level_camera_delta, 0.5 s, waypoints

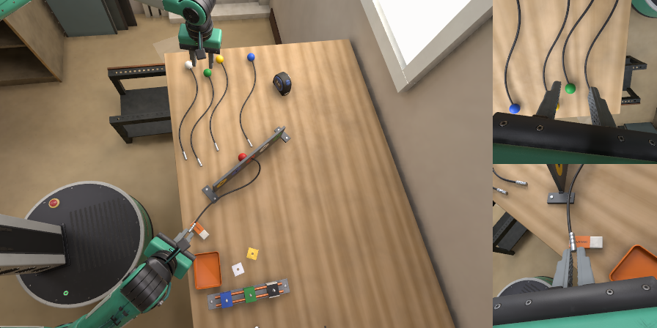R -90 793 58, 29 78 56, 84 7 -54, 8. L -68 700 565, 0 100 1, -100 0 9, 40. Camera 1655, 9 94 32, 100 -10 0

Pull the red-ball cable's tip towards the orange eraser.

R462534545496519507492 L499500501500500500500
